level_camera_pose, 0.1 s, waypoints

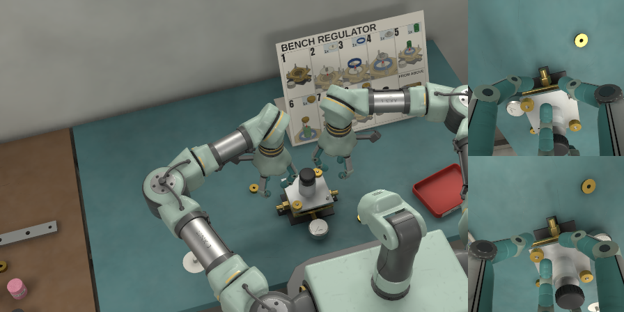R 160 1401 1042, 0 100 -1, -52 -1 -86, 36, tips 0 -26 146, 23 13 146, -23 13 146. L -3 1399 994, 0 100 1, -51 -1 86, 37, tips 0 26 147, 23 -13 147, -23 -13 146. Base. Camera 1523, -6 79 61, 100 7 0
R540850510500600499448499414036t500500500i500500500m500500500 L499850498500600501449499586037t500500500i500500500m500500500 B500500500

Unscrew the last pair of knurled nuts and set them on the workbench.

R530849515500600500442500419037 L509847488500600501449500586037
